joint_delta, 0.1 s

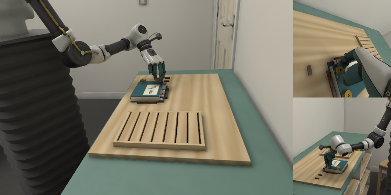R joints 10 15 84 -22 -102 98, 382 -442 68, 0 0 -100, -26 -96 0, 18, tips 16 28 124, 24 61 125, 5 61 125, -10 42 56, -22 41 51. Torso joints 449. Base. Camera -333 -1018 404, 67 61 -43, 64 -76 -9

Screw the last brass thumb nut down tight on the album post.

R476504528502532451499t500499500i500501500m500501500r500499500l500500500 B500500500
